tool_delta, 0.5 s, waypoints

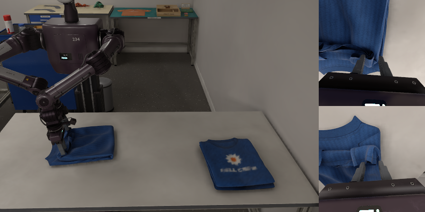R -500 883 1300, 30 95 5, -17 0 99, 35. L -462 882 1094, 12 99 2, 17 0 -99, 35. Base. Camera 1753, 1 50 87, 100 -1 0

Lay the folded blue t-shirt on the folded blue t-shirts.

R437494517500545500500 L563497506500470500500 B500500500
